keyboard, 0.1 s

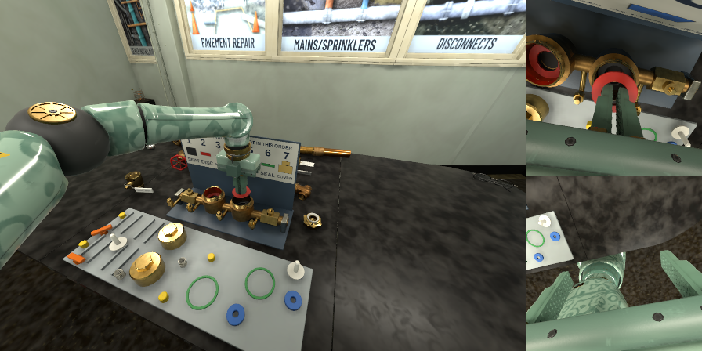R 304 93 94, 1 100 0, 94 0 -35, 110. L -68 366 431, -1 100 -1, 95 1 -31, 7. Base. Head 6 36. Camera 500, 0 59 81, 100 0 0

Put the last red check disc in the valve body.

L> f5 z3
